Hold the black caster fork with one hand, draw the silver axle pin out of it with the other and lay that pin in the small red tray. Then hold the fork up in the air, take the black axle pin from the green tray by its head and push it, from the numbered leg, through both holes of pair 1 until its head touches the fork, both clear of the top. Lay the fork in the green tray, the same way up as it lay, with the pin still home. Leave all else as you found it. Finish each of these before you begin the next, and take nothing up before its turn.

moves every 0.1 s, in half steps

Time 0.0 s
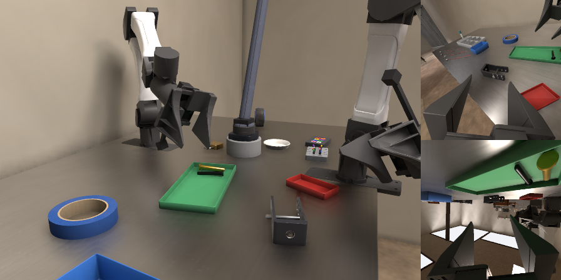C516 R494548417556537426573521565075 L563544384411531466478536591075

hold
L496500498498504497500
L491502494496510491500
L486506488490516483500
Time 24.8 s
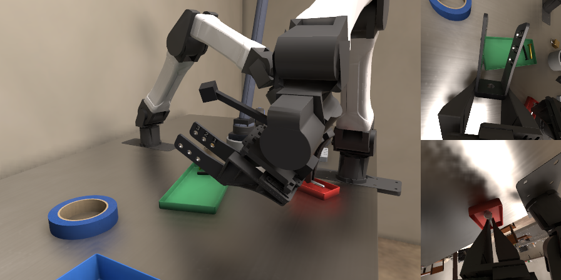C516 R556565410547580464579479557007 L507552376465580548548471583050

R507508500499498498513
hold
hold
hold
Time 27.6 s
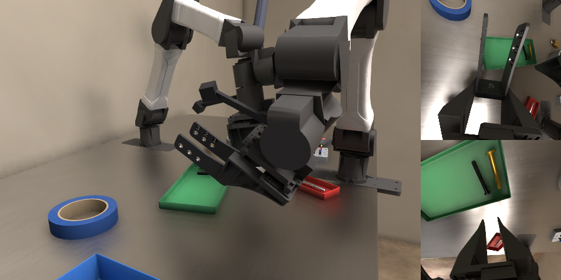C516 R517558425517598490535503594027 L507552376465580548548471583050

R450512519502474520500
R468522511501482514500
R484524505500490507500
R493514500500496503500
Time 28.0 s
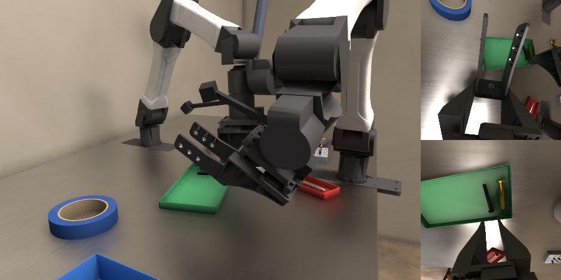C516 R510562428508599494521504598027 L507552376465580548548471583050

R496504498498498501500
hold
hold
R498508501500500500500
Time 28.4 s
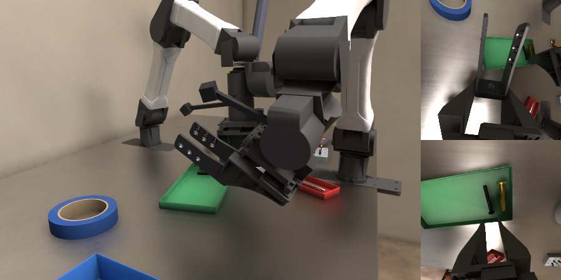C516 R510563427508599494521505598027 L507552376465580548548471583050

R500518503502498499500
R500526503
R503530500500498497500
R502530499502498499500
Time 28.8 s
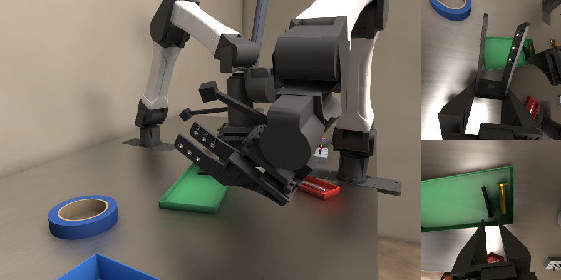C516 R510567428509599494520504598027 L507552376465580548548471583050

R502526499
R499520498
R498514501
R498510501
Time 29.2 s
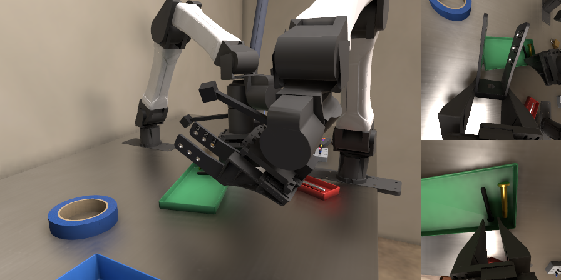C516 R510570428509599494519504598027 L507552376465580548548471583050

hold
hold
R500506500500500500473
hold
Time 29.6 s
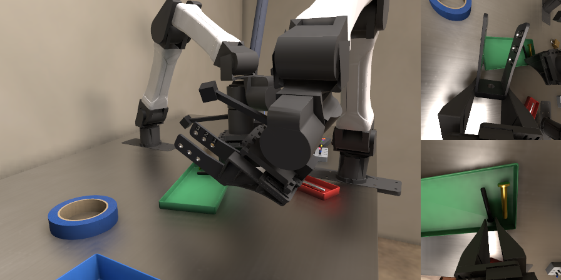C516 R510570428509599494519504598013 L507552376465580548548471583050

R497506500
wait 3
R500486500500500500500 L489492508499506506500
R503468500496498498500 L482492513496514505500
R502454499490496497500 L472492520493524507500
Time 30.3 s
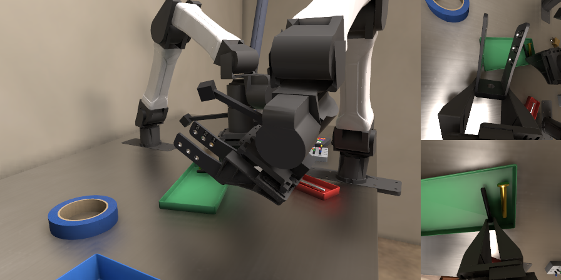C516 R510568428509599494519504598013 L506552377466581548552473581050

R502448499482492496500 L466494525491530509500
R502448499474488494500 L462494530490534510500
R500454500468484493500 L465496530489536508500
R500458497465484493500 L467496529490536507500
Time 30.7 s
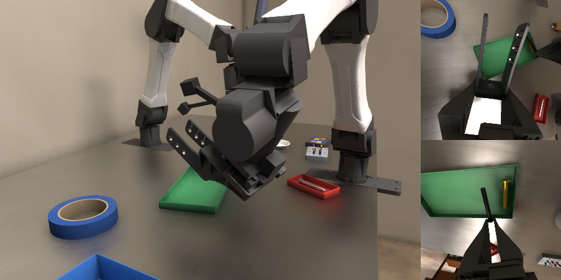C516 R511559428514597479512519597013 L499552382473583548570482570050

R503462493464484494500 L468498528492534506500
R507462490463484493500 L472498525495528506500
R512462486463484493500 L479496522496522505500
R515464479463484493500 L486494515498512504500
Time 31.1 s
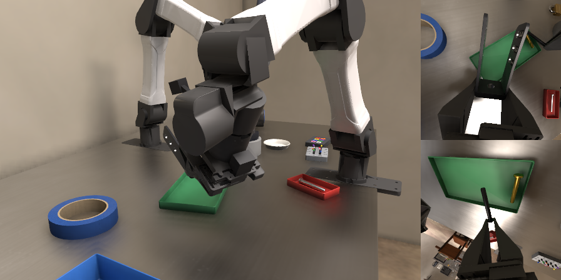C516 R512552426521589459503541591013 L494553386481586548582488555050

R517466475463482493500
R517468473463482493500 L496494505
R520466473463484493500
R521466475463484493500
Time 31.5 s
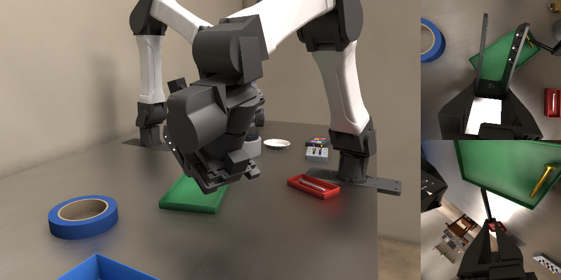C516 R515547422530577444497560580013 L494553387481586547583489554050

R522464476464484491500
R520462476464484491500
R518462474463484493500
R510466473463484493500
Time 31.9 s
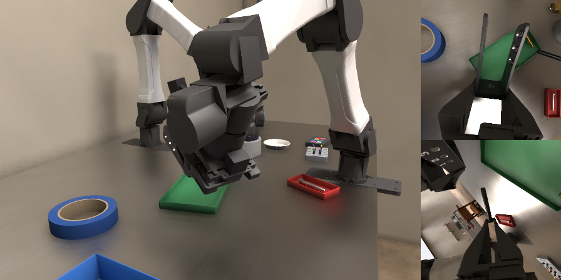C516 R519541416541558430492579561013 L494553387481586547583489554050

R500474473465484493500
R488482477468486493500
R476486478474490494500
R474490482482494496500
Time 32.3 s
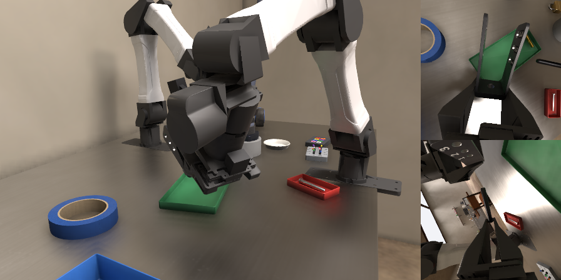C516 R517538412550541424490590542013 L494553387481586547583489554050

R481490484
R489492491
hold
hold
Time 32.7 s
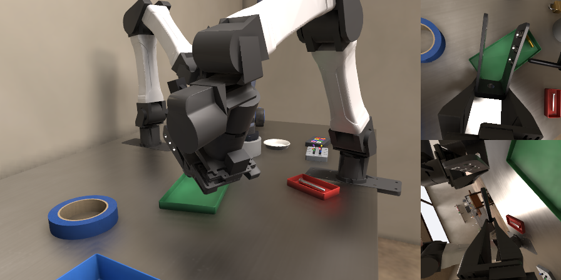C516 R515538410551539423490591540013 L494553387481586547583489554050

hold
R495496494497498500500
R489498488
R485498486496498501500
R485496486496496501500
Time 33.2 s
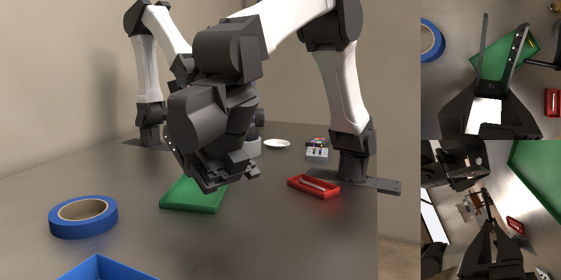C516 R513539408551539423489591539013 L494553387481586547583489554050

R486498488
R490498493
R495496496
hold
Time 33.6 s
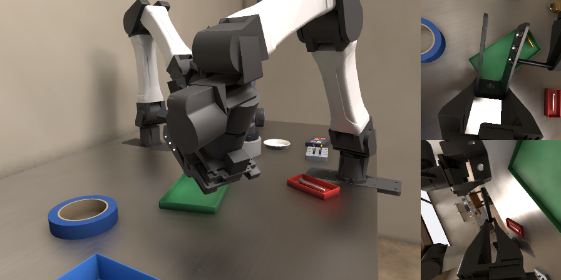C516 R511539407552539424488592538013 L494553387481586547583489554050

hold
R498494497
R496494495
R494494495
R493496493499500498500
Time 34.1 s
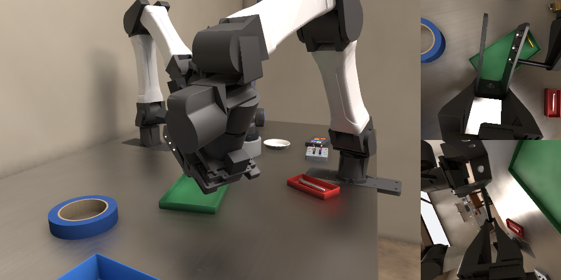C516 R510539406552539424488592539013 L494553387481586547583489554050

R493496493
R494496495
R493496500
R492498503
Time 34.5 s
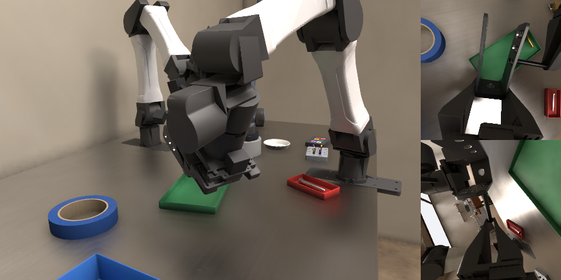C516 R509539405552539424489592539013 L494553387481586547583489554050

R494502502
R494504499
R496502495
R500500493
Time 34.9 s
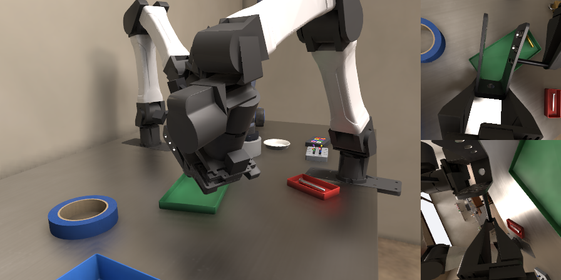C516 R509539406553538424489592538013 L494553387481586547583489554050

R499498491
R499496491
R497494492
R494490495
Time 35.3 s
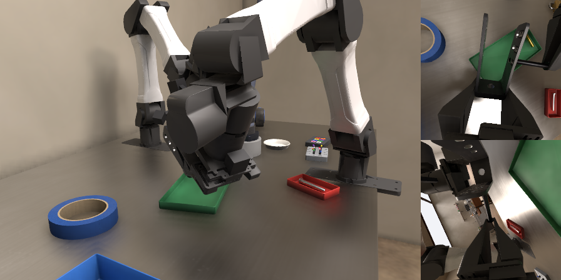C516 R509539405553539424489592539013 L494553387481586547583489554050

R492492499
R491494501498502501500
R493496497
R494498495
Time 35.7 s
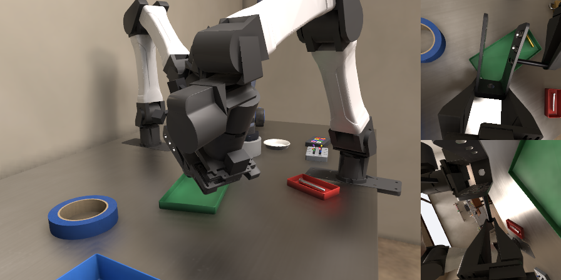C516 R508539405553539424488591539013 L494553387481586547583489554050

R493498493497502500500
R489498491
R487500489
R491500491
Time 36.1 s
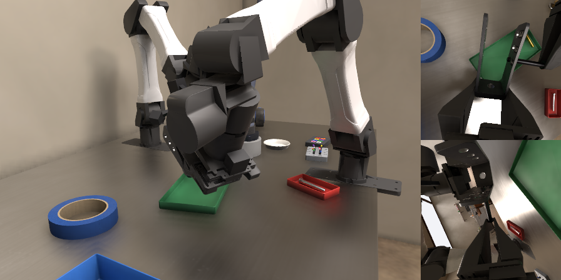C516 R507539404553538424489592539013 L494553387481586547583489554050

R495498494
hold
hold
hold
R493500493498500501500
